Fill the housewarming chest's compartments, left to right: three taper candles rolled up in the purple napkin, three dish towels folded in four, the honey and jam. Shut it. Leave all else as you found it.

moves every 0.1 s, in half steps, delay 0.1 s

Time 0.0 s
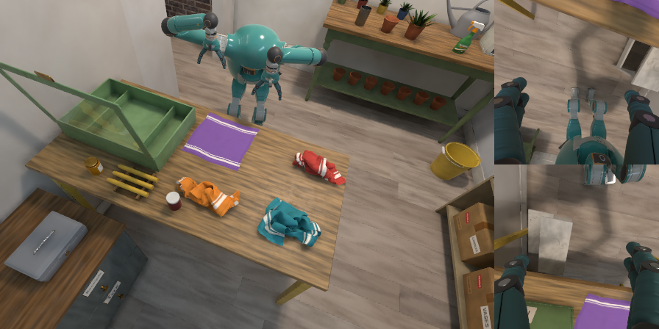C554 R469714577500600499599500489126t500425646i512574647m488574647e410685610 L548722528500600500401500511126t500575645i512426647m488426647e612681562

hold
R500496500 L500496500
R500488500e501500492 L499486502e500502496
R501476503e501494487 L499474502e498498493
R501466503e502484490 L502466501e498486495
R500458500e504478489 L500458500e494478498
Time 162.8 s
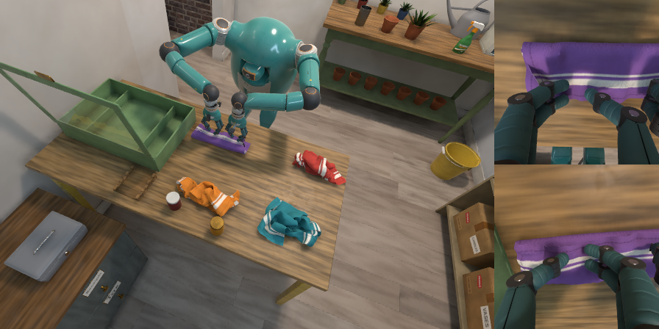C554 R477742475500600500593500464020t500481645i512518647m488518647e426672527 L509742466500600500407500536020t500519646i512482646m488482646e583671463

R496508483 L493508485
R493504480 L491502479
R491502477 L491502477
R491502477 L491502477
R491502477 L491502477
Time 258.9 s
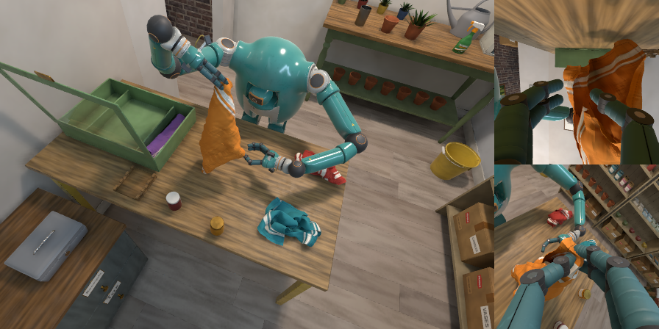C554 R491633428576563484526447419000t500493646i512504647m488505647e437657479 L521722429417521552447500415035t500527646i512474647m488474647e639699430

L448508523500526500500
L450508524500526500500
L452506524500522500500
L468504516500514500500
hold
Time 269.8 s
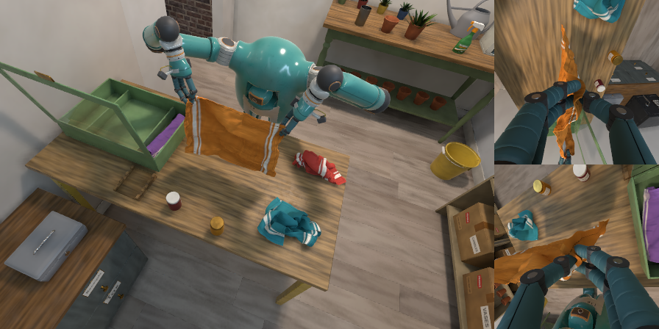C554 R461658434522594473425534556000t500493646i512504647m488502646e421645504 L547658401462593496469484406000t500506645i512497647m488495647e629639429

hold
hold
hold
hold
hold
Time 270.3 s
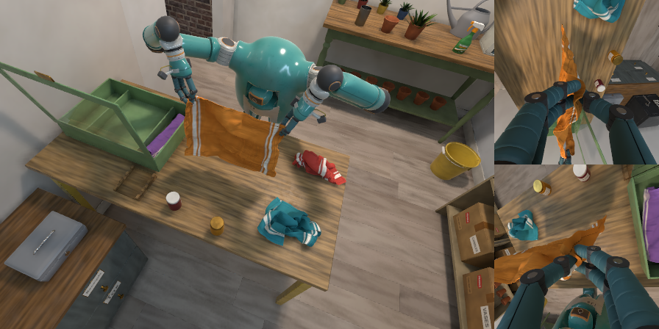C554 R461658434522594473425534556000t500493646i512504647m488502646e421645504 L547657401462593496469484406000t500506645i512497647m488495647e629639429

hold
hold
hold
hold
hold
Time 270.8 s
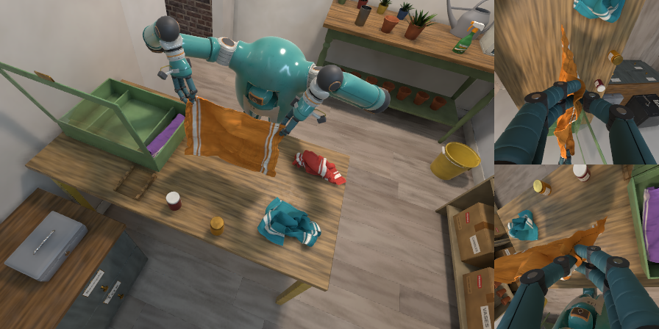C554 R461658434522594473425534556000t500493646i512504647m488502646e421645504 L547658401462593496469484406000t500506645i512497647m488495647e629639429

hold
hold
hold
hold
hold
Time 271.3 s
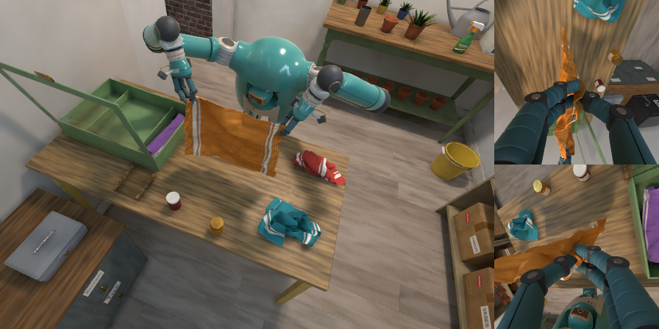C554 R461658434522594473425534556000t500493646i512504647m488502646e421645504 L547658401462593496469484406000t500506645i512497647m488495647e629639429

hold
hold
hold
hold
hold
hold
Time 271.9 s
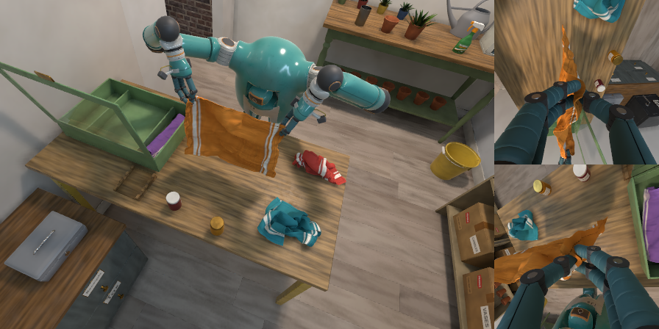C554 R461658434522594473425534556000t500493646i512504647m488502646e421645504 L547658401462593496469484406000t500506645i512497647m488495647e629639429

hold
hold
hold
R499504497 L499504497
R492522486501496503500 L495522485498500499500
R485544473500494506500 L491542473499500497500
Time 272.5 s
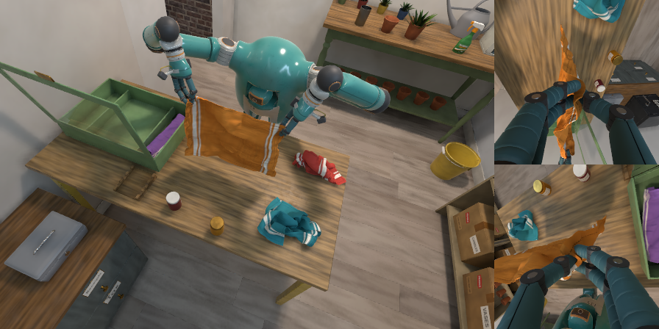C554 R461658433522594473424534556000t500493646i512504647m488502646e421645504 L546658401462593496469483406000t500506645i512497647m488495647e629639429

R481554465500492506500 L489554468500500496500
R481554465500492506500 L491554469
R486554475500494506500 L491552477499500497500
R491554484500494504500 L495552485
R496552499504494501500 L500552500503500497500
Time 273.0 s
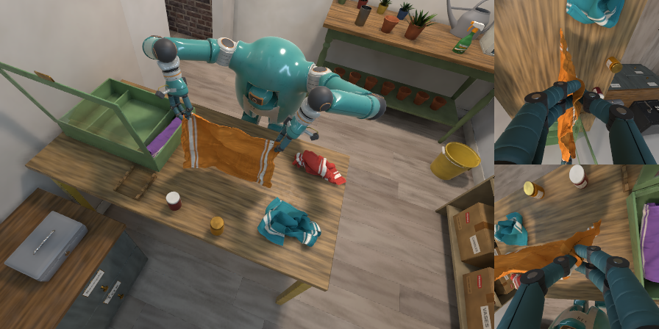C554 R457673426518595475419529551000t500493646i512504647m488502646e421651501 L544672394465594495469484406000t500506645i512497647m488495647e628644426

R502548511507496498500e490516509 L506550511508502497500
R509544523510498497500e490510515 L509546521508504495500e513516501
R511544532510498495500 L512544530510504495500e519510505
R515536540508498495500 L515536540510504497500
R516544547512498496500 L519544546512504496500
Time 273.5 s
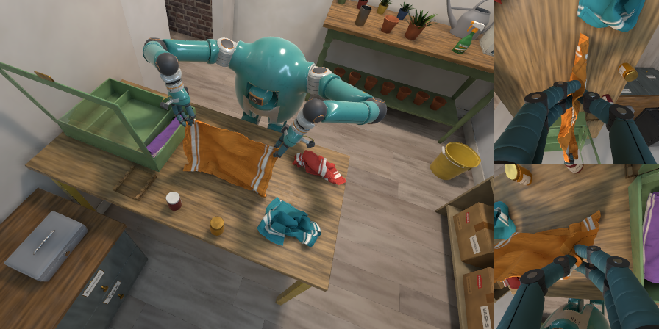C554 R458685431521596482418527550000t500493646i512504647m488502646e418655503 L546685399468595503466491406000t500506645i512497647m488495647e630649426

R518536548512496496500 L518536548510504495500
R519534550512496496500 L519536550510504495500
R517534551510496495500 L519536550512504496500
R517536551510496495500 L519536550512504496500
R517534550512498496500 L518534548510504495500
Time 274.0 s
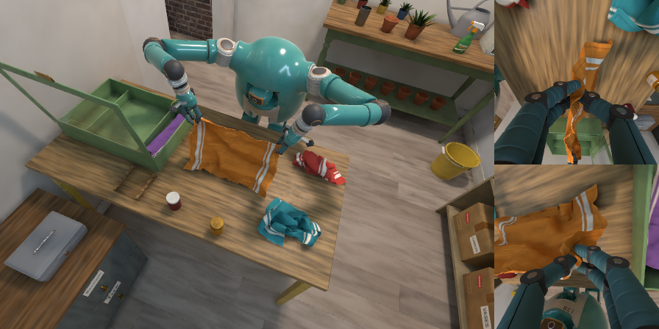C554 R463695444525597493417525550000t500493646i512504647m488502646e415659510 L551695412472595513463502407000t500506645i512498647m488495647e637652428

R519532546512498496500 L519532546510502495500
R517528545510498497500 L519528546510502497500
R517526545508498497500 L517526545508502497500
R517524545508498497500 L517526545508504497500
R515526544508498497500 L517526545508504497500
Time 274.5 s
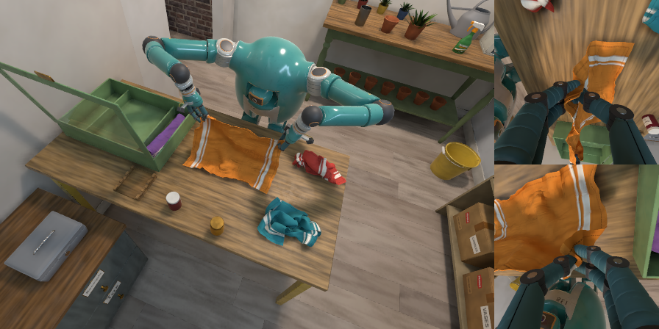C554 R468703457528596501417523550000t500493646i512504647m488501646e412661516 L556703425476595521461511409000t500506646i512498647m488495647e643654431

R515526544508496497500 L518526543508502497500
R517526545508496497500 L517526545508502497500
R517526545508498497500 L517526545508502497500e513498511
R514524542508498497500 L515524540507504498500
R509514527 L510514525504502500500
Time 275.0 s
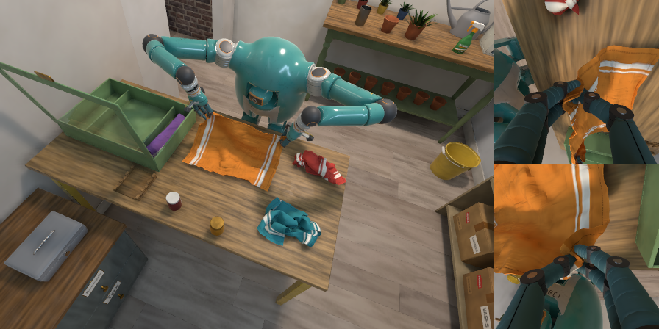C554 R473710469531595509416523550000t500493646i512504647m488501646e411662522 L561710437479594529459518411000t500506646i512498646m488495647e647655434

R503504508503500499500e501492503
hold
hold
hold
hold
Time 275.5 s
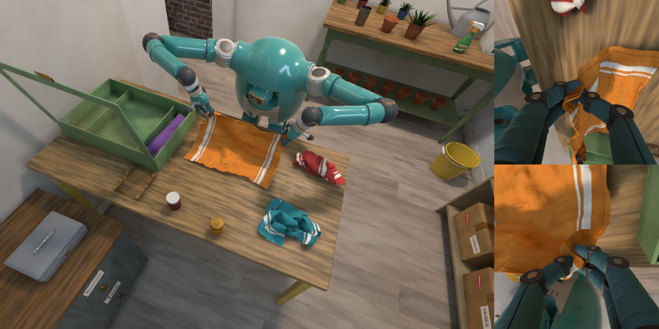C554 R474712471531594510416522550000t500493646i512504647m488501646e410662524 L562711439479593530459519411000t500506646i512498646m488495647e648655435

hold
hold
hold
hold
hold
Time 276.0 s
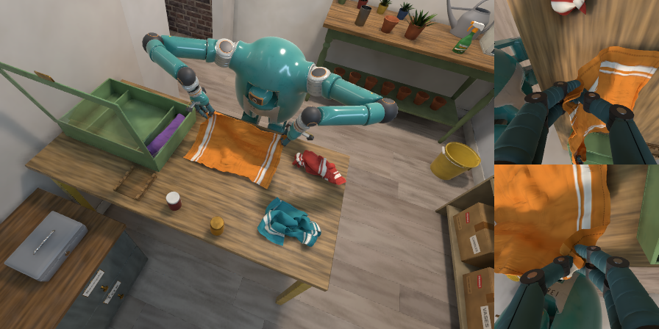C554 R474712471531594510416522550000t500493646i512504647m488501646e410662524 L562711439479593530459519411000t500506646i512498646m488495647e648655435

hold
hold
hold
R491514486503500503500 L493514485503502499500
R484526470506498507500 L484528468505502498500
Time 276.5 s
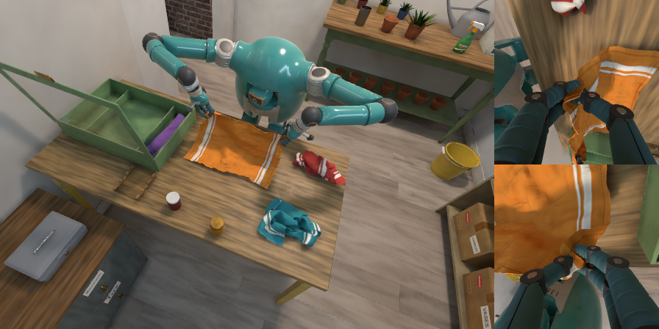C554 R474712471531594511416522550000t500493646i512504647m488501646e410662524 L562711439479593530458519411000t500506646i512498646m488495647e648655435

R481534461508498507500 L481534461
R481532461508498507500 L481532461503502497500
R481532465509500505500 L481530465505502498500
R481532465507500505500 L481532465
R482534463507500505500 L482534463504500500500
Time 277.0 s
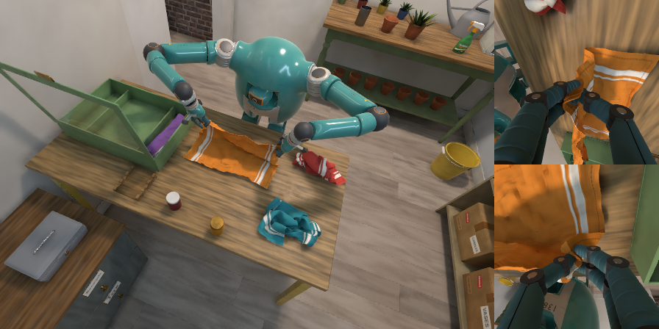C554 R468720462526595518415513551000t500493646i512504647m488501646e412667514 L557720429482592535457525413000t500506646i512498646m488495647e641661428

R482534463506498502500 L482534463505502498500
R484536464506498502500 L482534463
R484534464506500502500 L484534464503502499500
R483534466506500502500 L484534464504500500500
R481534465504500501500 L484534464505500498500
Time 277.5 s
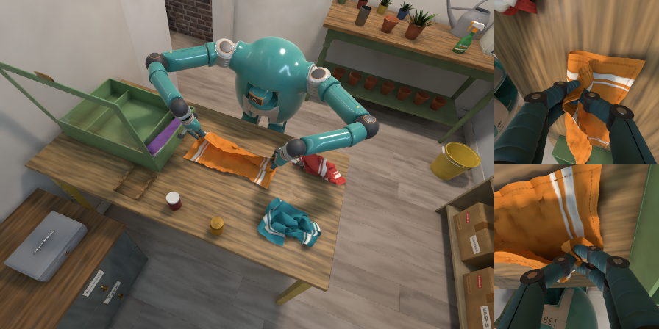C554 R463729452523594524414508551000t500493646i512504647m488501646e416673504 L552729420484591539456529415000t500506646i512498646m488495647e632667423

R484534464504500500500 L482534463503502497500
R485532466506498500500 L483530466503502499500
R491520479 L491520479
R497506492499500502500
hold
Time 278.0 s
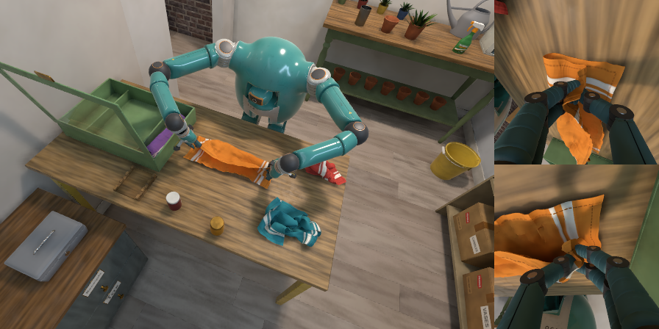C554 R460737444523593529414506550000t500493646i512504647m488501646e420678497 L549737412485589542456532416000t500506646i512498646m488495647e624673420

L499498502
hold
hold
hold
L498498499
hold
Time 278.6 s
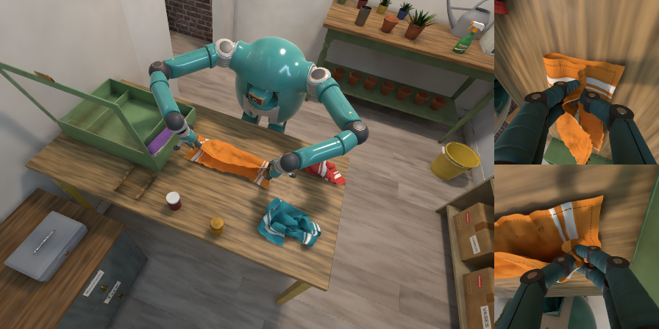C554 R460737445523593528414506550000t500493646i512504647m488501646e420678497 L548736412485590542456532416000t500506646i512498646m488495647e624673420

hold
hold
R497508492502500501500 L497508492501500496500
R492516486 L493518485500502494500
R490522481504500501500 L492522482499502491500
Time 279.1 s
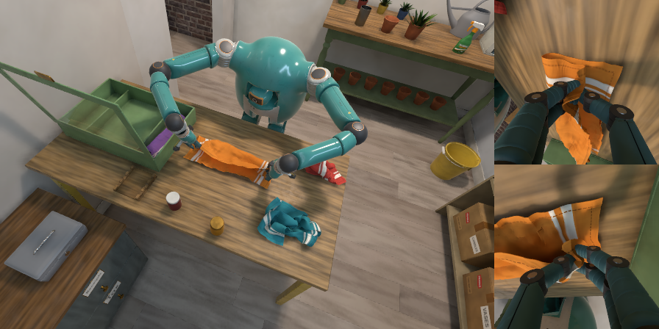C554 R459738444522593528414505550000t500493646i512504647m488501646e420678497 L548737411487590542457533416000t500506646i512498646m488495647e623673419

R490522481 L492520482499500491500
R492520482504498501500 L492520482498500493500
R489520483 L492520482498500493500
R489520483501500503500 L492520482500500494500
R491520486501500503500 L491518484500500494500
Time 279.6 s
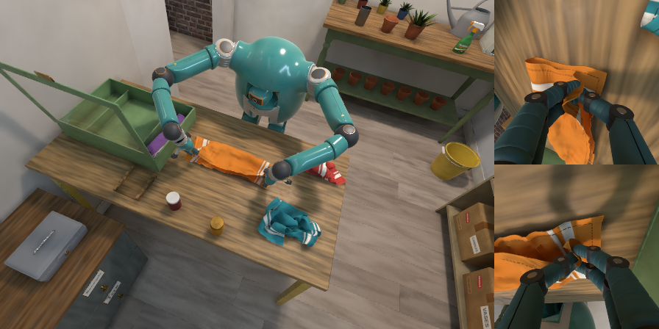C554 R456743439521593531413503550000t500493646i512504647m488501646e424682492 L546743406493591542459535416000t500506646i512498646m488495647e615676418

R495512490502500501500 L495512490
L500504496499500497500
R500500500
hold
hold
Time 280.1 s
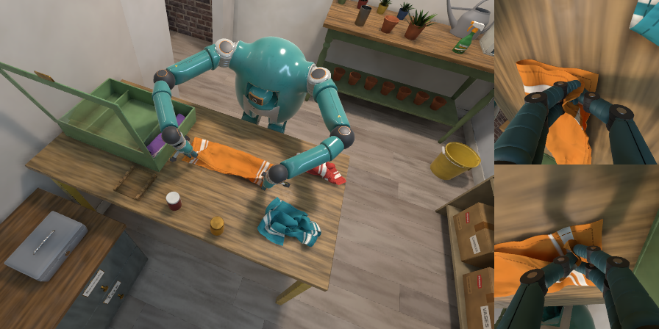C554 R455745437521592532413502550000t500493646i512504647m488501646e425683490 L545745404496591541459536416000t500506646i512498646m488495647e611677417

hold
R499500497m500485492 L498500499
Rt500518490i500488493m500491495 L497500497t500485491i500511494m500512493
R500498496t500502496i500502497m500505499 L498498495t500500497i500496498m500498497
R498498495t500488499i500514499m500517501 L500498496t500513499i500484500m500486499
R498498495t500484500i500517500m500519502 L499498497t500516501i500482501m500484500
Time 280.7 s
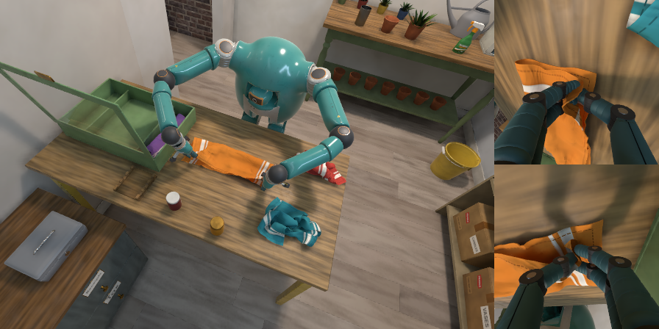C554 R455745437521592532413502550000t500492645i512506646m488504645e426683489 L545745403496591541459536416000t500507644i512495646m488494646e611677417

R500500496t500484501i500516501m500518501 L499500497t500515502i500484501m500486501
R500500496t500493500i500508500m500508500 L498498495t500507501i500492501m500493501
Ri500502500m500502500 Lt500502500i500498500
Rt500501500
L500500500
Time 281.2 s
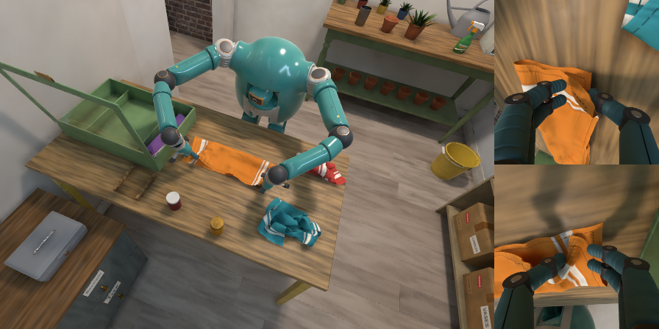C554 R455745436521592532413502550027t500478645i512521646m488521647e426683489 L544744403496591541459536416026t500522645i512479647m488479647e610677417

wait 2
R495496490499500504500 L495498490497500501500
R491494477496500505500 L493494480495500502500
R493490474493500506500 L490490475492498503500
R496488477493500508500 L492488476492498503500e494484498
R500480477488500508500 L493480478487498506500
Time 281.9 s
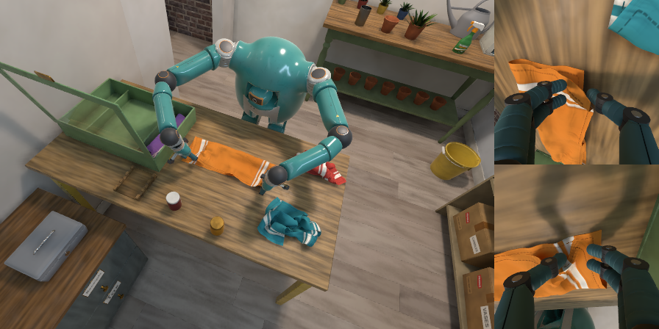C554 R453744432518594530413501550026t500478646i512521646m488521647e428682487 L543743399494592538459533415026t500522645i512479647m488479647e609676417

R506472479485498511500e498474499 L495470479483496506500
R512458481482498514500 L497458480480494507500
R521456484480496514500 L500452483479494509500
R541460492484494509500 L506450490480496507500
R564466501489494506500 L512446496483498504500
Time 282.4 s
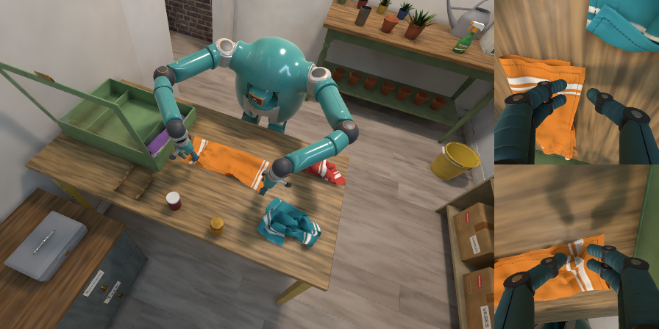C554 R455735426507598516413498549026t500478646i512521646m488521647e427676487 L542735393487596524461517409026t500522645i512479647m488479647e613669417

R581474507492494503500 L515446501483498504500
R587478512493492502500 L518446505485496505500
R590480515493492502500 L517446506486496503500
R590480515493492502500e525486475 L517446506486496503500
R589482515493492502500 L517448506486498503500
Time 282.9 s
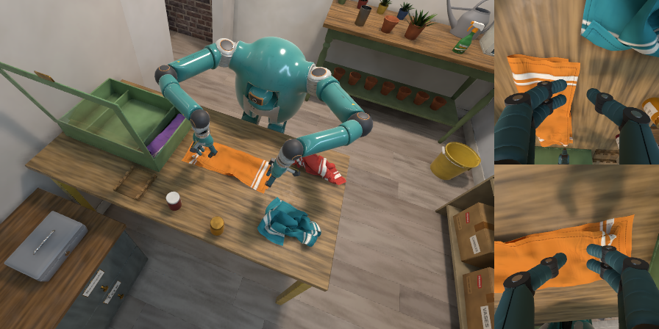C554 R476728428502600507410499543026t500478646i512521646m488521647e431673483 L545720393483598508463501407026t500522645i512479647m488479647e623661421

R589480515493492502500 L518448505486498503500
R590480515493492502500 L518448505486498503500
R585482513493492502500 L517450506486498503500
R552490509 L511470504490498503500
hold
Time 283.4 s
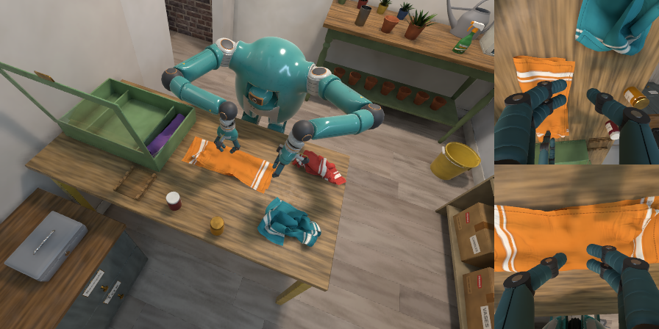C554 R500723431500600500407500536026t500478646i512521646m488521647e440670474 L550706394479598494466487407026t500522645i512479647m488479647e632654425

R500500500
R498500499
L500500500
hold
hold
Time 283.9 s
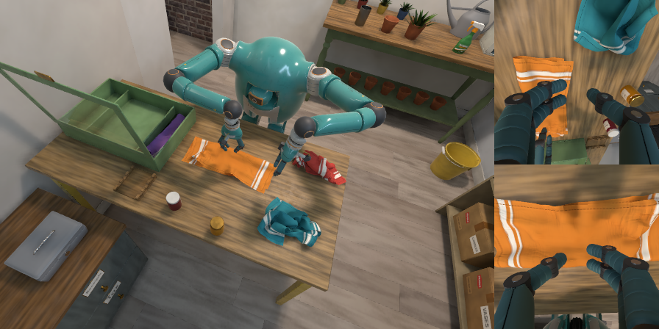C554 R502723431500600500406500535026t500478646i512521646m488521647e441670473 L550705394479597493466486407026t500522645i512479647m488479647e633654426

L500500500
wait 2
R500520500t500492500i500508500m500508500
R497542501t500486500i500514500m500514500
R497552501
R499548502
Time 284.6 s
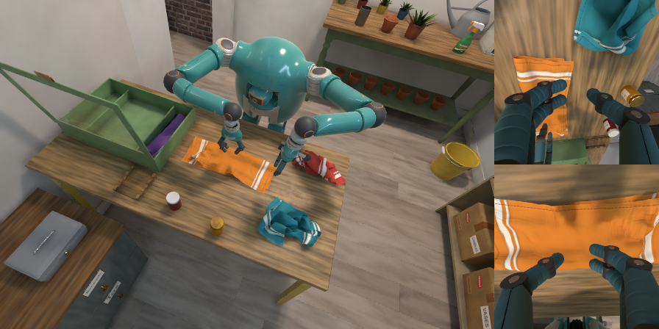C554 R502727432500600500407500536039t500471646i512527647m488527647e441672474 L551705394479597493466486407026t500522645i512479647m488479647e633654426

R499550502i500503500
R499550502
R497550501e499520502
R498546499
R498534499
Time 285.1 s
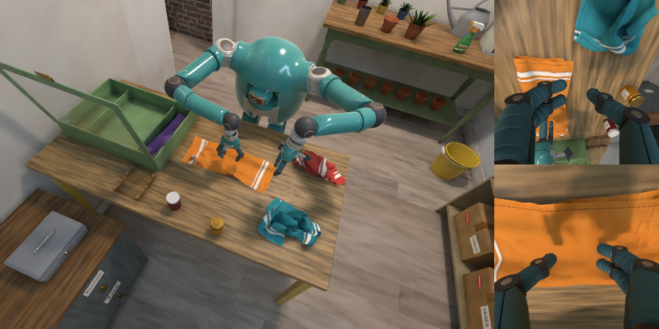C554 R501740432500600500406500535054t500464646i512535647m488535647e441679474 L550705394479597493466486407026t500522645i512479647m488479647e633654426

R500524500
R500518500
R499516502
R500514500
R500514500
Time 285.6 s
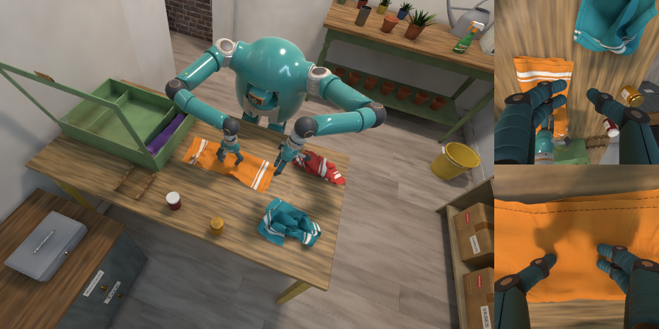C554 R501747432500600500406500535054t500464646i512535647m488535647e441683474 L550705394479597493466486407026t500522645i512479647m488479647e633654426

hold
R500506500
hold
hold
Rt500505500i500495500m500495500 L500500500
hold
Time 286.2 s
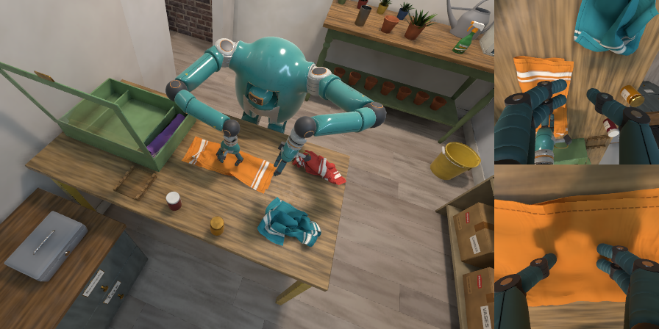C554 R501749432500600500406500535054t500464646i512535646m488535646e441683474 L551705394479597493466486407026t500522645i512479647m488479647e633654426

Rt500505500
Rt500505500i500495500m500495500
Rt500505500m500495500
Rt500505500i500496500
Rt500505500i500496500m500495500
